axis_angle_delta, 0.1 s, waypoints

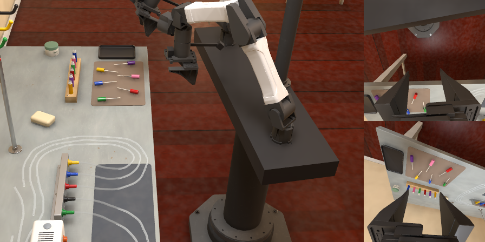R 405 -232 202, 51 -1 -86, -8 99 -6, 75. L 273 -37 109, 2 1 -100, 6 100 1, 75. Camera 712 1489 1163, -21 -76 -62, -97 22 5

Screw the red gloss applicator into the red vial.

right position: 1.5 2.8 0.6; rotation: 0.42 -0.91 0.01 5.4
